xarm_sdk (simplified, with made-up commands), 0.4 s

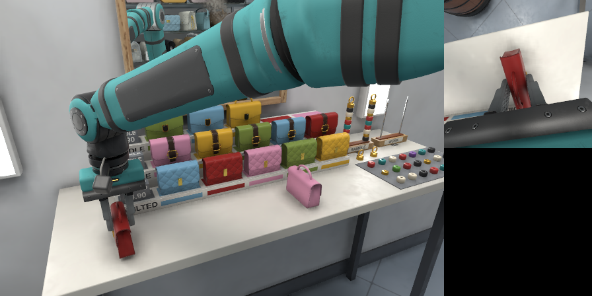R 621 332 59, 0 0 -100, 0 100 0, 30. Base. Camera 77 345 436, 84 -37 -40, -41 -91 -1
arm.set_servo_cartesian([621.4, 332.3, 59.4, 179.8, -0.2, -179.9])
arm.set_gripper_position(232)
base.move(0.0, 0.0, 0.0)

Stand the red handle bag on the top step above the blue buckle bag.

arm.set_servo_cartesian([636.3, 293.3, 143.0, 179.7, -0.1, -180.0])
arm.set_gripper_position(0)
base.move(-0.1, 0.0, 0.0)
